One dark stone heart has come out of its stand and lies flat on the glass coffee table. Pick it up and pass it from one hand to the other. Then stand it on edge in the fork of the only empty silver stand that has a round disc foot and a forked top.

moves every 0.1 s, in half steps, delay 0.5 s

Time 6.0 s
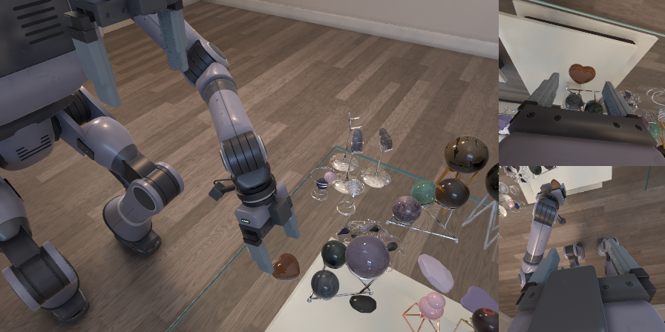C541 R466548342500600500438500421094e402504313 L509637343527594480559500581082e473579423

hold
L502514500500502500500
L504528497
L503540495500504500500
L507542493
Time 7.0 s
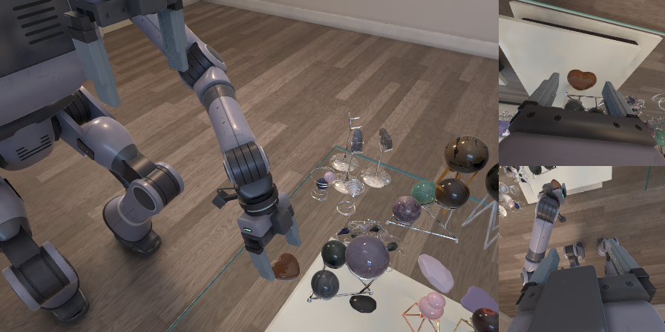C541 R466548342500600500438500421094e402504313 L510644343527594479561500580082e471580422

L500500500500500500460
L500500500500500500460
L500500500500500500460
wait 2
L500500500500500500460
L500500500500500500490
L500500500500500500490
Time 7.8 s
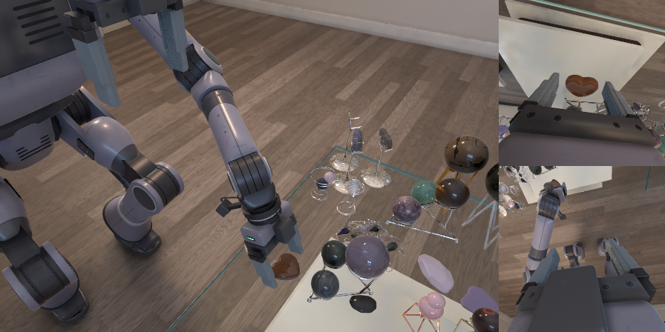C541 R466548342500600500438500421094e402504313 L511648342527594479561500579082e470580419

L500500500500500500490
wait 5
R499506494501500496500 L500486500
R497512484504502487460 L500470500498498500500e514492512
R493520473507504479460 L500444498496494503500e523488516
R492526465510506472460 L495424497495492507500
R491532457513506465460 L493416497493488509500
R491530455512506464489 L489418494490484512500
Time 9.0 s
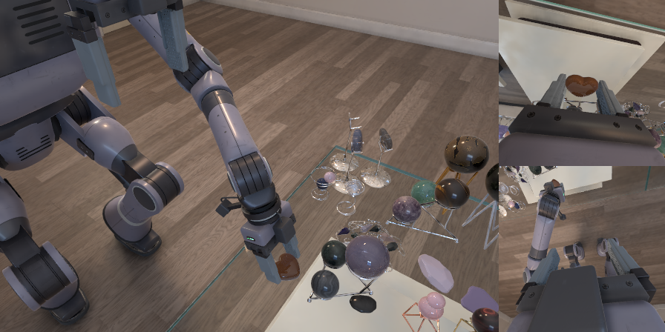C541 R466548342500600500438500421094e402504313 L511648342527594479561500579059e470580419

R491532455512506464500 L484426488488480516500
R491530457513506465500 L482434487487476518500
R489530455513506465500 L479436485485476519500
R489530455512506464500 L479434485483476519500
R488530453512506464500 L479434485483474519500
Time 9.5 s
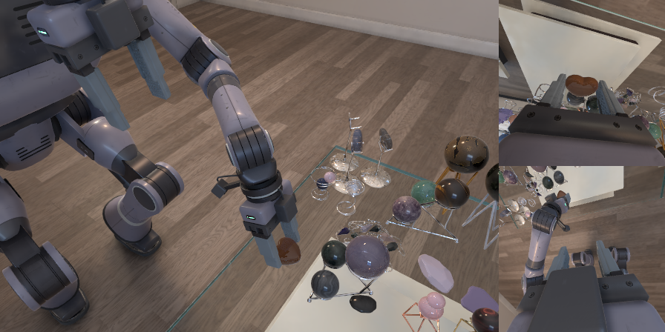C541 R465554334522597506437519424054e390508297 L510632342524594477556506583059e475577423

R493528457512506464500 L479436485485474519500
R503526469511506466500 L481434485485474517500
R518526487511504468500 L481434485483474517500e503492495
R545522515510504472500 L481436485483476519500
R567520540508504476500 L482436487485476519500
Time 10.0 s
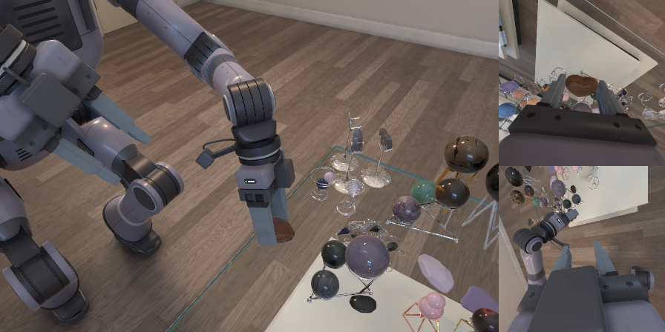C541 R462563322554583514445548432045e368520282 L505613338515594468534525591059e476575423

R580518554507504479500 L482438487485476519500
R580518554507504479500 L484442486486478516500
R562512543505504483500 L488458490490484512500
R541508528504502489500e535530518 L493472493493490507500
R520502511e518510509 L498488498
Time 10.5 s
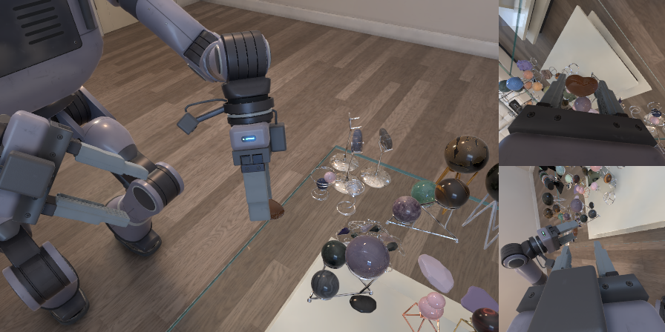C541 R466570317577561519460569440045e358533278 L500595334508590457505543590059e476574422

Re507500503
R500500500 L500500500
hold
R502502500
R514506500
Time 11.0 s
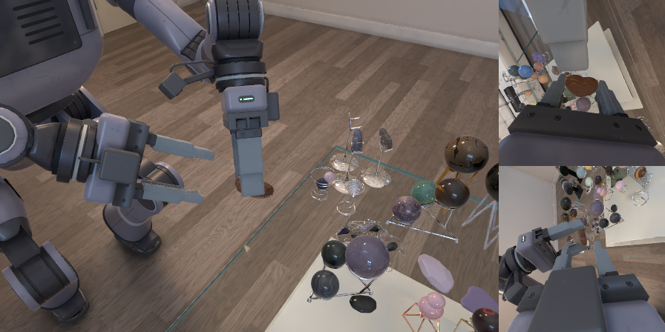C541 R483574328587546519471578445045e373545283 L496582331504586448483551584059e476572418

R529514501500498502500
R539522504
R543522503
R535520504
R523512504
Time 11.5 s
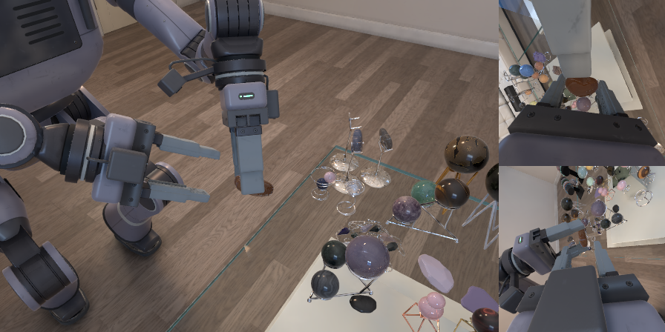C541 R485574329587546519471578445045e374545284 L496581331504585448483552584059e476572418

R511506502
hold
hold
R498500500500500500460
R500500500500500500460
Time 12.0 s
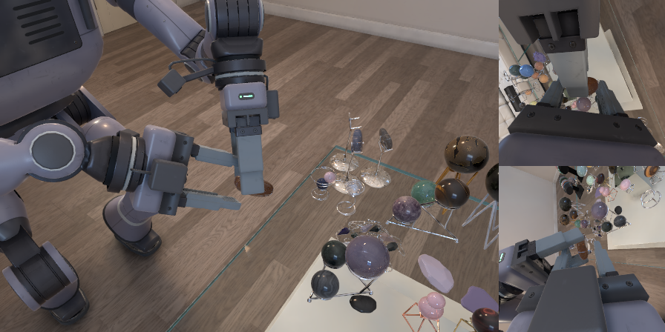C541 R494580330586546520471578445045e382546288 L496581331504585448483552584059e476572418

R500500500500500500460
hold
R500500500500500500469
hold
hold
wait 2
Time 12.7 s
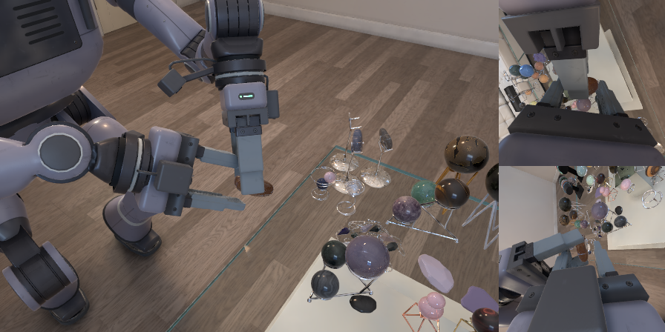C541 R495580330586546520471578445031e383547289 L496581331504585448483552584059e476572418

hold
hold
L500500500500500500521
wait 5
L499494504
L498484512
L502476524496496503500
L507476539493492507500
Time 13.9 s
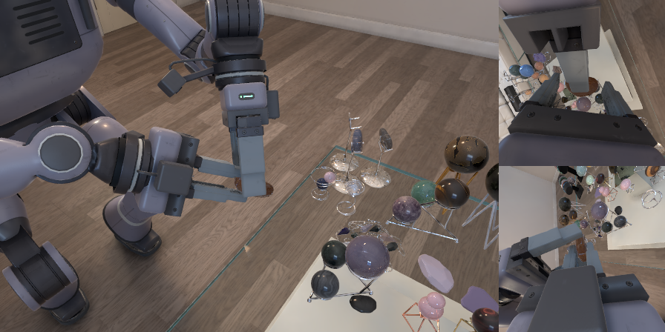C541 R495580330586547520471578445020e383547289 L496581331504585448483552584080e476572418

L512490549489488510500
L521510553484482515500
L526526557481478519460
L528532556479476520460
L528532556479476518460
L528532556481476519500
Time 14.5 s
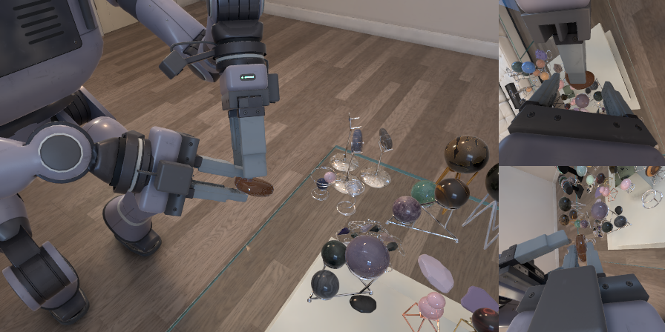C541 R495580330586547520471578445020e383547289 L497577337504584446480554582080e477573422

L530532556481476519460
L530532556481476519484
L530532558481476519500
L530530556479476518500
L530532556479476518500
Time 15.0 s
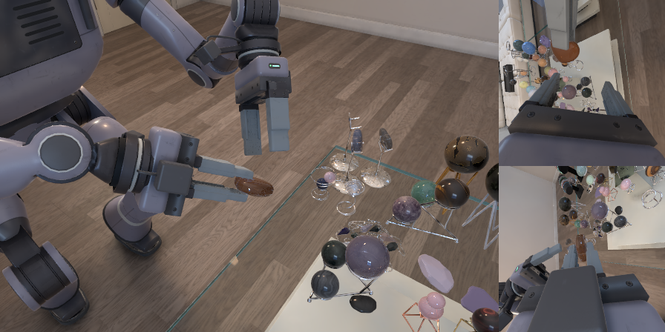C541 R495580330586547520471578445020e383547289 L504583352504574432455562565079e472586438

L530532558479476520500
L531530556481478519500
L532530558481476519500
L532532560479476520500
L532532560479476518500
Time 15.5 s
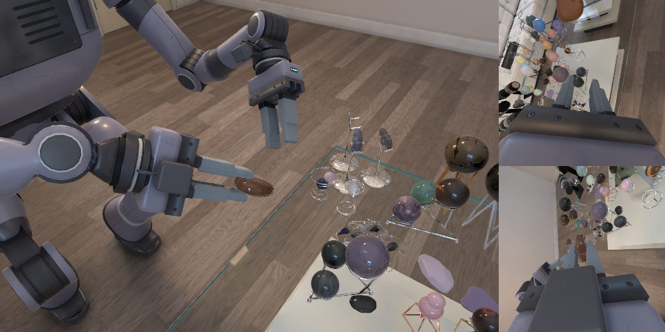C541 R495580330586547520471578445020e383547289 L512592368509561421431561539032e461595453

L534532559481476517500
L532532558481476519500
L532532558481476519500
L534532561481476519500
L534532561481476517500
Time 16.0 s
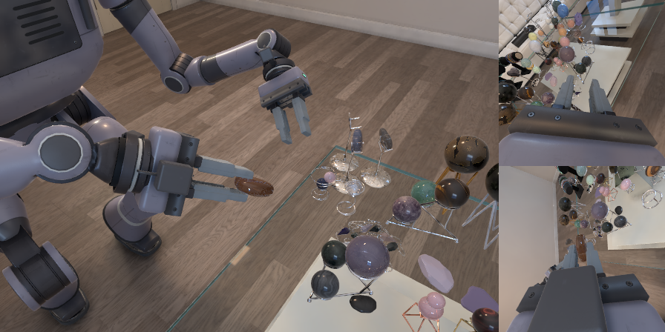C541 R495580330586547520471578445020e383547289 L520601384518547413415552510032e450601460

L534534561479476518500
L536532561479476520500
L538532559481476519500
L543534554481474519500
L553538548481474519500
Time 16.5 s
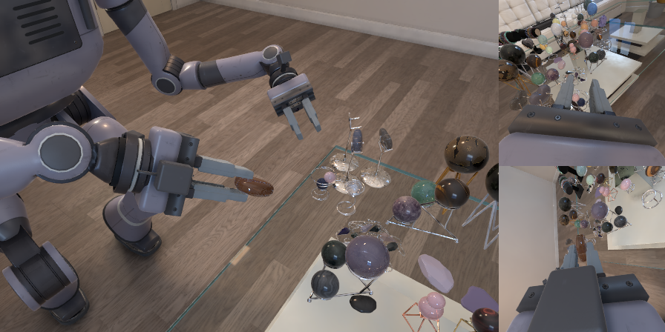C541 R495580330586547520471578445020e383547289 L529610401531534411408535482032e443603463

L558540543481476517500
L559536539483478517500
L552530532486482514500
L536522524491486510500
L520514513495492505500
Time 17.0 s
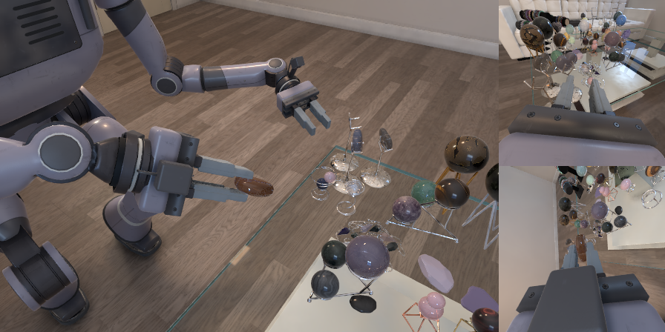C541 R495580330586547520471578445020e383547289 L539619417546524415411512455032e442603462

L509506507498496502500
hold
hold
hold
L500500498
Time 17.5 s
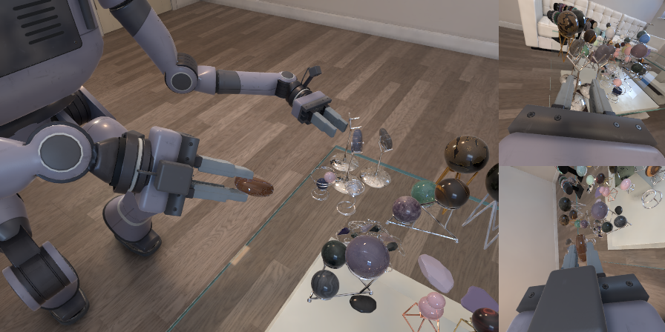C541 R495580330586547520471578445020e383547289 L553628427558519421421492440032e452600459

hold
L500498498
hold
hold
hold
L505508491
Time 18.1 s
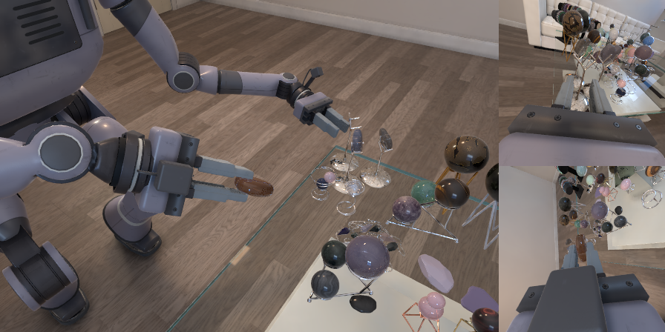C541 R495580330586547520471578445020e383547289 L554629427559519422422491439032e453599459

L513514482
L520516474
L524516472
L520512474
L514506484
L505502493
